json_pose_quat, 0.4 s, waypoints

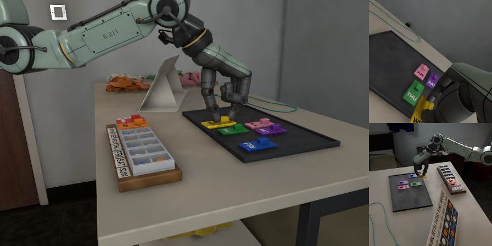R 663 -178 69, 1 0 -100, 99 12 1, 6, tips 19 39 149, 21 75 150, 8 52 82, -14 50 72. Base. Camera 448 -745 230, 20 94 -29, 98 -22 -3
{"arm": {"position": [0.663, -0.178, 0.069], "rotation": [0.003, 0.662, 0.750, 0.002], "gripper": 0.006, "thumb": [0.019, 0.039, 0.149], "index": [0.021, 0.075, 0.150], "middle": [0.008, 0.052, 0.082], "ring": [-0.014, 0.050, 0.072]}, "base": [0.000, 0.000, 0.000]}

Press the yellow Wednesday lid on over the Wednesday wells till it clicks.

{"arm": {"position": [0.570, -0.160, 0.087], "rotation": [-0.001, 0.665, 0.747, 0.000], "gripper": 0.000, "thumb": [0.020, 0.054, 0.144], "index": [0.023, 0.060, 0.145], "middle": [0.008, 0.054, 0.078], "ring": [-0.014, 0.051, 0.069]}}
